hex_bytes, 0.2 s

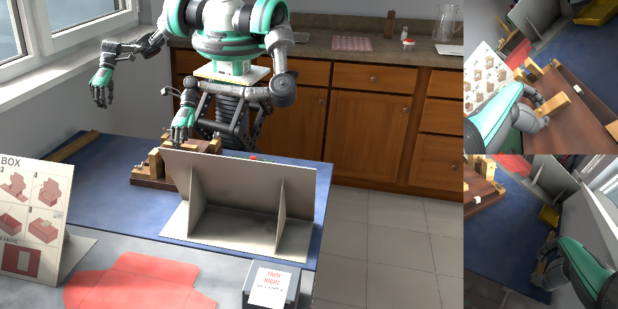R -498 636 1657, 1 100 0, -32 0 -95, 28, tips 15 25 125, 24 68 125, 6 68 125, -10 41 66, -21 39 60. L -184 706 1424, 1 100 -7, 29 6 96, 20, tips 15 -30 124, 23 -64 126, 7 -65 125, -10 -43 56, -22 -42 51. Base. Camera 1542, 0 46 89, 100 0 0

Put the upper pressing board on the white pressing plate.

800800800800800800B4C8008008008008008008008008008008008008008008007FF807830800800800F1B7E29408A6815741850805761858800800800800800800800800800
